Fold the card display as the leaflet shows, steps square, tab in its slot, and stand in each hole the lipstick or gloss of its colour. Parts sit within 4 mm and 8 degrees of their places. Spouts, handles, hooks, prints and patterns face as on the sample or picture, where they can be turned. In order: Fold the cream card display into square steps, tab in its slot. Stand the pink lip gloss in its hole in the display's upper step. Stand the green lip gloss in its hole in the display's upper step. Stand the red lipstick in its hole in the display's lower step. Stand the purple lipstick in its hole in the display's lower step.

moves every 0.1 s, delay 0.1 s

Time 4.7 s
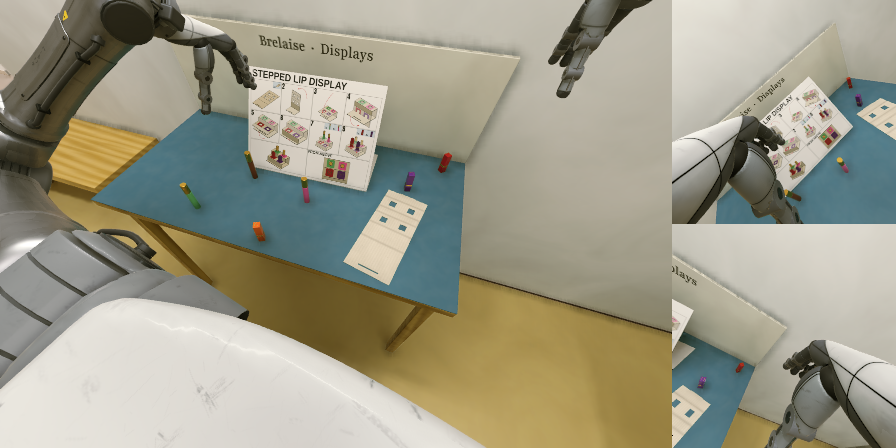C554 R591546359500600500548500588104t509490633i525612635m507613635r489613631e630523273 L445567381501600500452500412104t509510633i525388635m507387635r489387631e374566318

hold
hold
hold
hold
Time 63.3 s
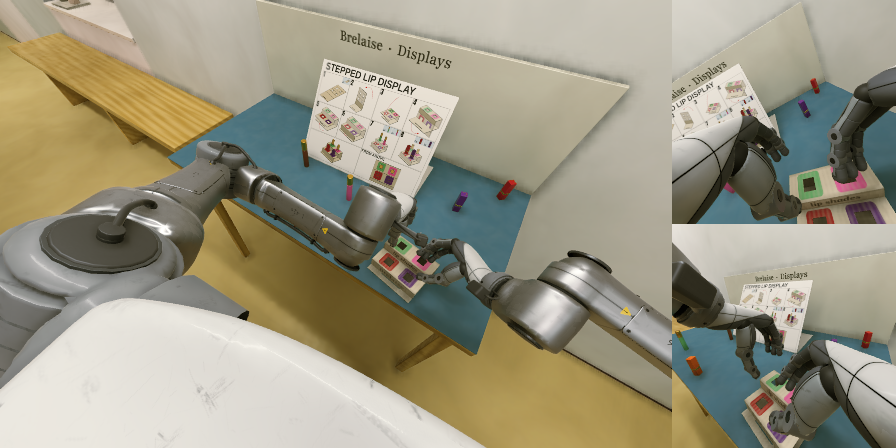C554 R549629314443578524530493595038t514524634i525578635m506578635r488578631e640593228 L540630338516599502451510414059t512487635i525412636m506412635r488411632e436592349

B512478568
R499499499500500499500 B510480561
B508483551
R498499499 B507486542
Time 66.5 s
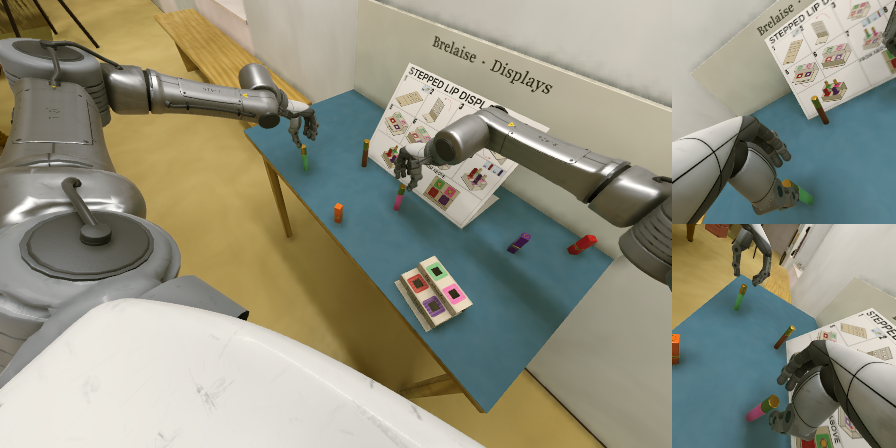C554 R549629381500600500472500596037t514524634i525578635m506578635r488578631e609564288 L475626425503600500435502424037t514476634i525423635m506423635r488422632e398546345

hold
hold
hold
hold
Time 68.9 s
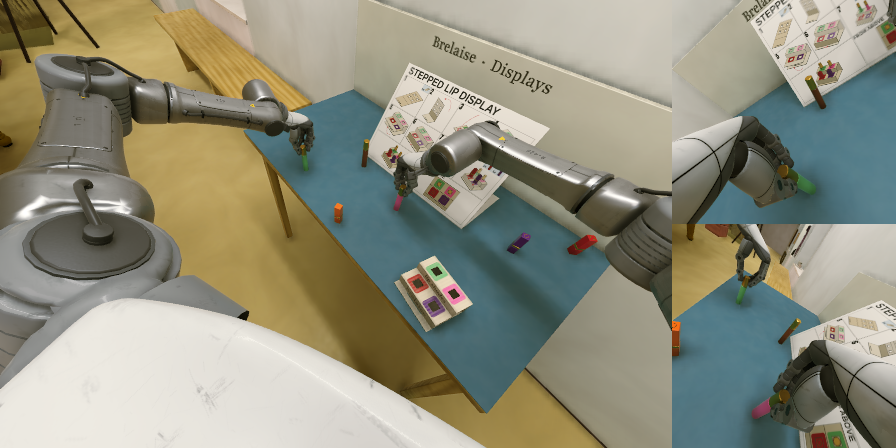C554 R549637381500600500472500596014t515532635i525563636m506561636r489559631e607568288 L472637428500600500431500428012t516466634i525436635m506438636r488444632e402552347

R500493498t502516496i499492498m500499499 L500493498t502479494i499512497m500503498
R501481498t502517495i499491497m500497498 L500481498t502481494e501490502
R500467498t501514496m500496498 L501466498t502483494i498513495m500506497e499481500
R500468498t501514496i498489496m500494498r500499500e501487502 L501468497t502483494i497513495
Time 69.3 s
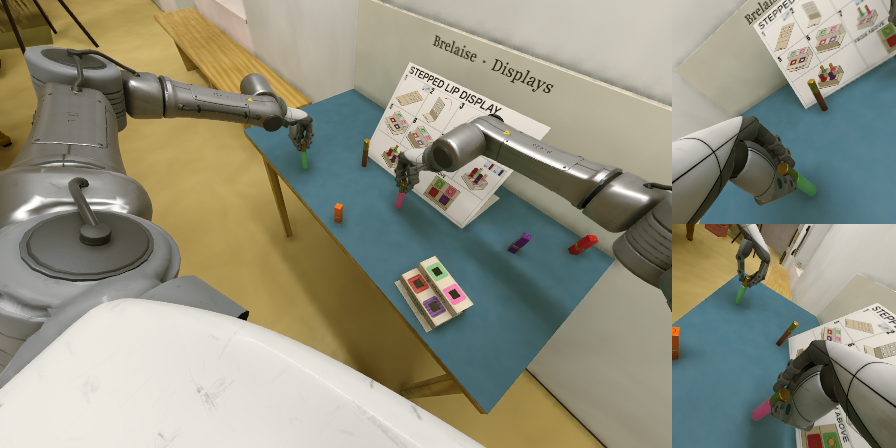C554 R549632380500600500472500596011t516535634i526563636m506562635r489557631e608566287 L472632427500600500431500428010t516463634i526436636m507437636r488443631e401549346

R500483498t501514496 L500482497t502483494
R500496498t501516495r500499500 Lt502483495
Rt501516495i498489496 Lt502483494m499505498
Rt501517495 Lt502483494
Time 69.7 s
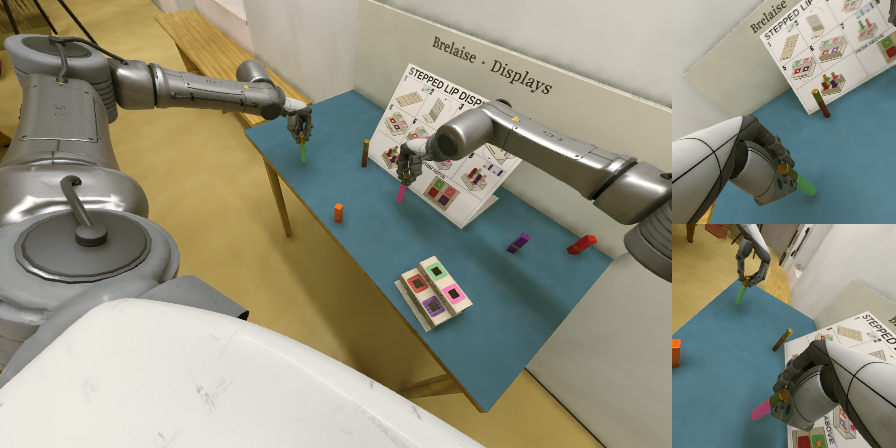C554 R549626381500600500472500596011t516535634i525562636m507562636r489556631e609563288 L472626428500600500431500428010t516464634i525437636m507438635r488443631e400546346

R503497486t501517495 Lt502483494
R509493465t501517495 Lt502483494
R514489450t501516495m500494497 Lt502483494
R515488445t501516495 Lt502483494i498513495
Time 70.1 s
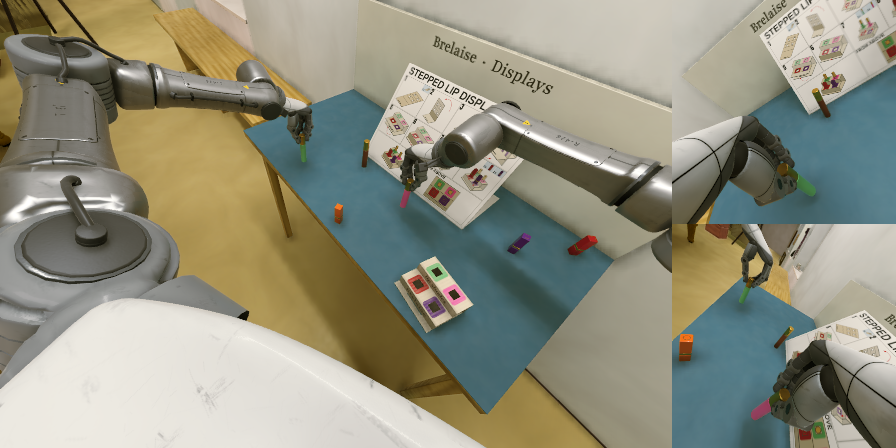C554 R552625371500600500472500596010t516535634i526562636m507562636r489556631e615561284 L472627427500600500431500428010t516463634i525437636m506438635r488443631e400546346

R514489446500500500500t501517495 Lt502483494
R513490447t502517495 Lt502483494
R513490447t502517495 Lt502483494
R514489446t502517494 Lt502483494
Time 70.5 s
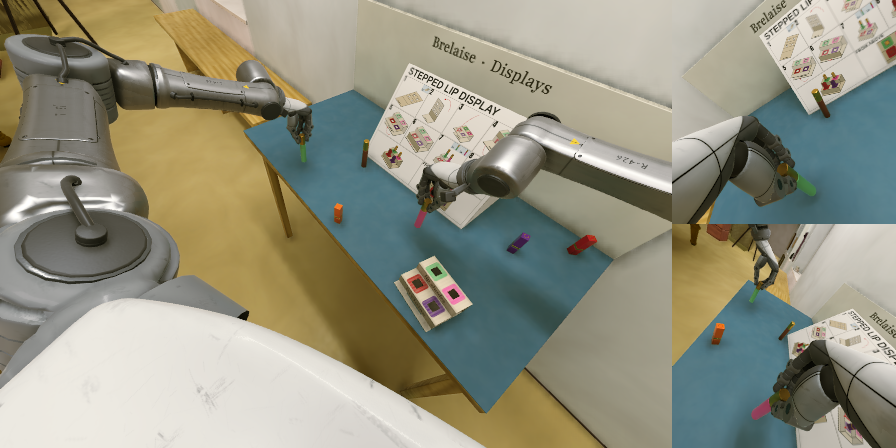C554 R557620349500600502472498596010t516535634i526562636m507562635r489556631e629557271 L472626428500600500431500428010t516464634i526437636m506438635r488443631e399546346

R514489446t502517494 Lt502483494i497513495
R514489445t502517494 Lt502483494m501504498
R514490446t502516495i497488496m499494497 Lt502483495
R513491448499500501500t502516495 Lt502483495
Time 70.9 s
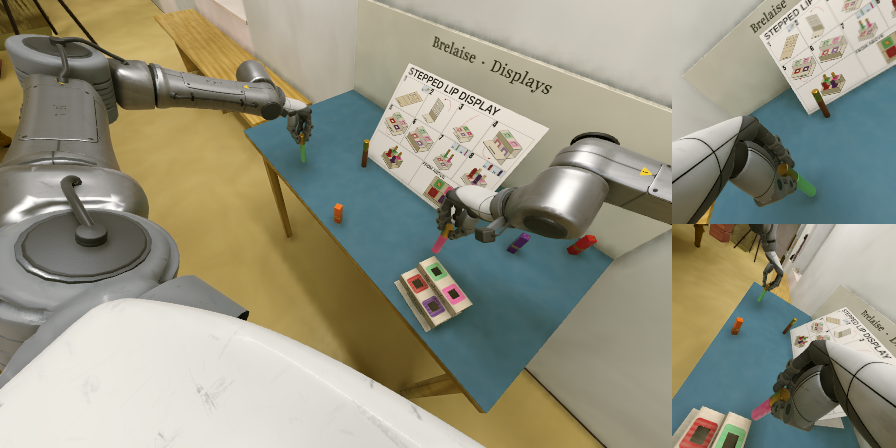C554 R563616327500600502472498596010t516536634i526562636m507562635r489556631e640552255 L472626428500600500431500428010t516464634i525437636m507438635r488443631e399546346

R512495451t502516495 Lt502483494
R511500455500500500500t502516495 Lt502483494
R509508465t502516495 Lt502483494
R506517477t502517495 Lt502483495
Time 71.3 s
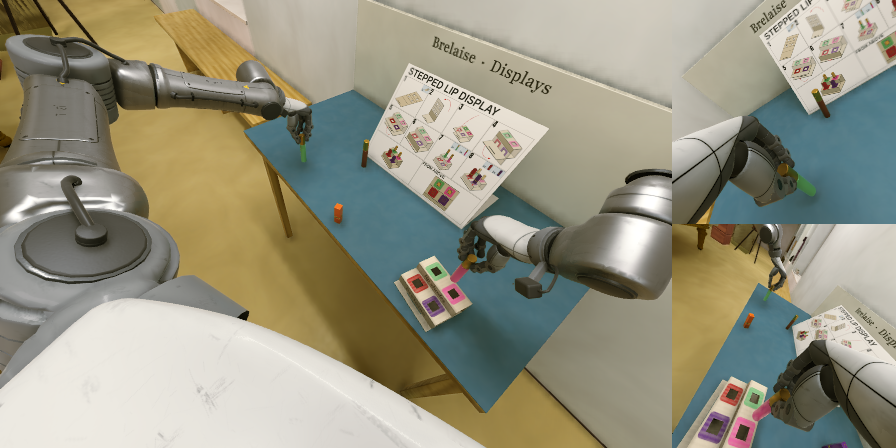C554 R568615308500600503472497596010t516535634i525562636m506561635r489556631e648548238 L472626428500600500431500428010t516464634i525437636m507438635r488443631e400546347

R503517488500500501500t502517495 Lt502483495i498514495
Rt502517495 Lt502483495
R500501498t502517495 Lt502483495m499504499
Rt502517495 Lt502483495
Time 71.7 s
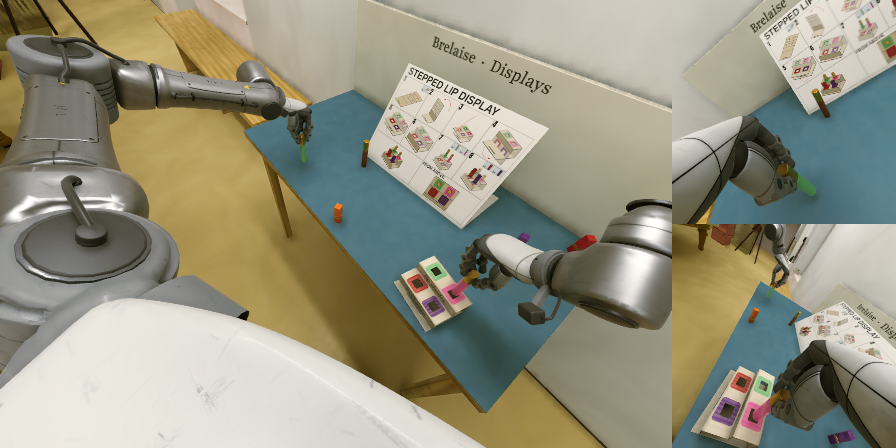C554 R569620303499600503472497596010t516535634i525562636m506561635r489556631e649551231 L472627428500600500431500428010t516464634i526437636m507438635r488443631e400546346

Rt501517495 Lt502483494
Rt501517495 Lt502483494m500504498
R501500499t501517495 Lt502483495
R501501500499499500500t501517495 Lt502483495
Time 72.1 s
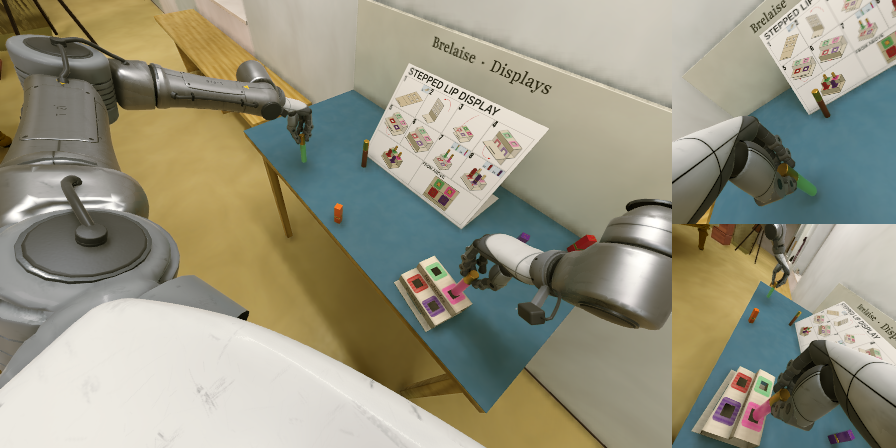C554 R569620303499600503472497596010t516535634i525562636m506561635r489556631e649551232 L472626428500600500431500428010t516464634i526437636m506438635r488443631e400546347

R501503500498499501500t501517495
R500504500t501517495
R500504499t501517495m500495498
R500505498t501517495
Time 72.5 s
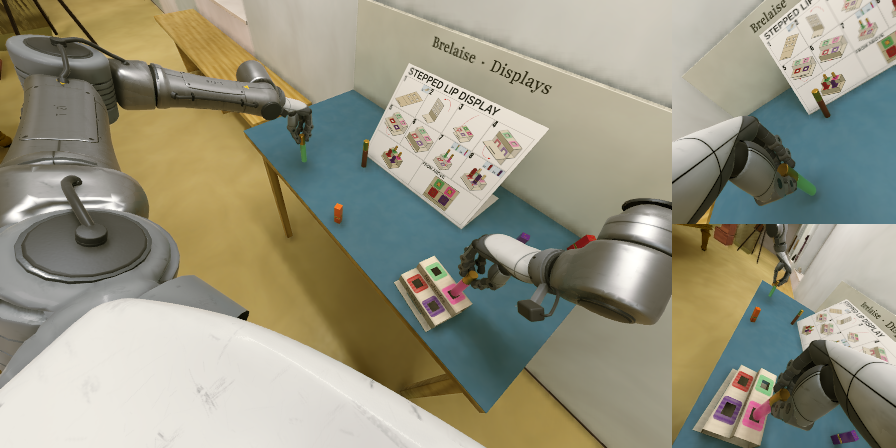C554 R569622304498600501471499596010t516535634i525562636m506561635r489556631e649552232 L472627428500600500431500428010t516464634i526437636m506438635r488443631e400546346

R500506498t501517495
Rt501517494
Rt501517494
Rt501517494
